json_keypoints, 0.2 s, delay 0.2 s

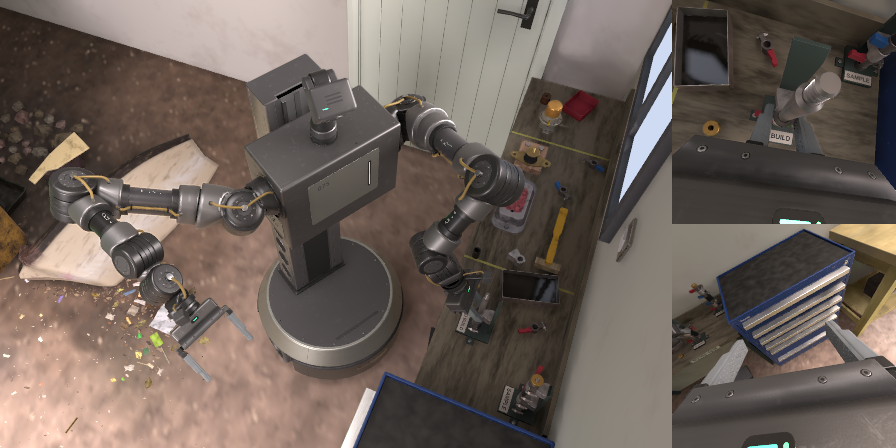R 353 -467 334, 83 20 -53, 20 -98 -6, 110. L 534 146 94, 51 31 -80, 51 -86 0, 28. Base. Camera 891 -504 1560, -46 29 -84, 57 82 -4
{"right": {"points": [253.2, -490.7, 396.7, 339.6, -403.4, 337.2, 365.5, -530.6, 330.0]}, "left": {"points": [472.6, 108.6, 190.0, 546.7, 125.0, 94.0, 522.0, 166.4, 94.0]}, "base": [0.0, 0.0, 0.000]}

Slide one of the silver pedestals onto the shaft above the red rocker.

{"right": {"points": [253.1, -490.7, 396.7, 339.5, -403.3, 337.3, 365.3, -530.5, 330.1]}, "left": {"points": [472.1, 108.2, 159.5, 549.5, 119.4, 63.6, 518.6, 171.1, 63.6]}, "base": [0.1, 0.0, 0.000]}
